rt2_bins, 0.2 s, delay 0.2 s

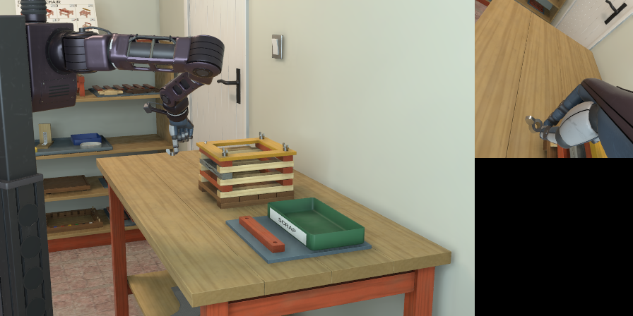R 390 -183 138, -6 -1 -100, 88 47 -5, 0, tips 13 30 105, 14 41 105, 5 38 56, -8 34 50, -18 34 46. Base. Camera -1029 -1426 544, 79 57 -23, 58 -81 -1

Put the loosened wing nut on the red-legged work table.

0 128 129 103 128 128 128 255 128 128 128 128 128 128 128 128 128 128 128 128 128 128 128 128 128 128
